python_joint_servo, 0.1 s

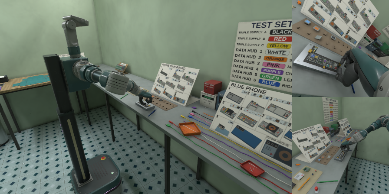R joints 92 85 -120 135 -157 58 -94, 426 -280 38, 11 -1 -99, 98 -18 11, 4, tips 17 33 106, 18 61 108, 6 43 74, -10 40 66, -21 39 59. Torso joints 693. Base. Camera -192 -1189 565, 51 76 -39, 82 -58 -5
arm.servo_j([1.604, 1.482, -2.097, 2.363, -2.748, 1.014, -1.639])
arm.gripper.move(0.004)
arm.move_thumb(0.017, 0.033, 0.106)
arm.move_index(0.018, 0.061, 0.108)
arm.move_middle(0.006, 0.043, 0.074)
arm.move_ring(-0.010, 0.040, 0.066)
arm.move_little(-0.021, 0.039, 0.059)
torso.move(0.693)
base.move(0.000, 0.000, 0.000)

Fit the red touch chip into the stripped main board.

arm.servo_j([1.561, 1.403, -2.088, 2.397, -2.834, 1.221, -1.407])
arm.move_middle(0.006, 0.044, 0.074)
arm.move_little(-0.021, 0.040, 0.059)
